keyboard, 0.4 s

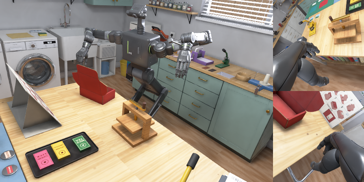R -378 604 1566, -2 100 -5, -34 -5 -94, 26, tips 15 19 125, 15 75 126, 6 44 74, -10 40 66, -21 39 60. L 297 438 1142, -1 100 -5, 26 5 96, 77, tips 15 -1 124, 21 -93 125, 4 -92 125, -13 -93 121, -28 -94 107. Base. Camera 1522, 4 46 89, 100 -10 0

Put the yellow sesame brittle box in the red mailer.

B -22 52 -9.7
